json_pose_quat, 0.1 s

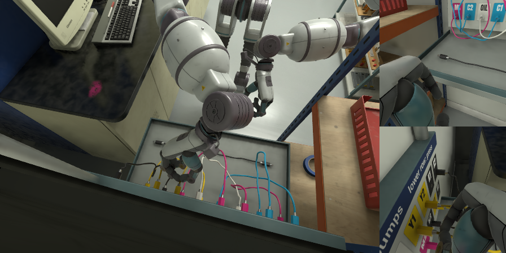R 932 94 1002, 51 20 -84, 6 -98 -20, 0, tips 24 49 134, 28 65 136, 8 55 78. L 529 204 844, 35 -29 -89, -63 -77 0, 16, tips 24 -33 133, 25 -84 135, 9 -55 92. Base. Camera 1010 198 1539, -40 -25 -88, -40 91 -7
{"right": {"position": [0.932, 0.094, 1.002], "rotation": [0.104, -0.959, -0.005, -0.264], "gripper": 0.000, "thumb": [0.024, 0.049, 0.134], "index": [0.028, 0.065, 0.136], "middle": [0.008, 0.055, 0.078]}, "left": {"position": [0.529, 0.204, 0.844], "rotation": [0.078, 0.915, -0.327, 0.222], "gripper": 0.016, "thumb": [0.024, -0.033, 0.133], "index": [0.025, -0.084, 0.135], "middle": [0.009, -0.055, 0.092]}, "base": [0.000, 0.000, 0.000]}

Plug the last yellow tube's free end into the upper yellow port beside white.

{"right": {"position": [0.941, 0.095, 1.001], "rotation": [0.104, -0.959, -0.005, -0.265], "thumb": [0.029, 0.076, 0.116], "index": [0.034, 0.041, 0.117]}, "left": {"position": [0.530, 0.204, 0.843], "rotation": [0.080, 0.916, -0.326, 0.221], "gripper": 0.017, "thumb": [0.024, -0.032, 0.134], "index": [0.025, -0.085, 0.135], "middle": [0.009, -0.055, 0.093]}}
